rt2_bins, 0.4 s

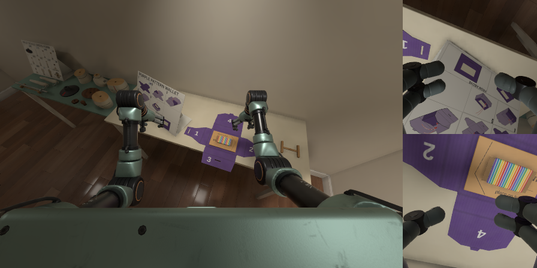R 583 -243 151, 0 0 -100, -1 100 0, 54, tips 0 -36 134, 12 35 135, -12 35 135. L 548 253 235, 25 0 -97, -1 100 0, 54, tips 0 36 134, 12 -35 135, -12 -35 135. Base. Head 0 57. Camera 124 0 799, 54 0 -84, 0 -100 0

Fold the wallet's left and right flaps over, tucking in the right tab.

0 127 128 105 128 128 128 145 128 128 128 128 128 128 128 128 128 128 128 105 128 128 128 146 128 128 128 128 128 128 128 128 128 128 128 128 128 128
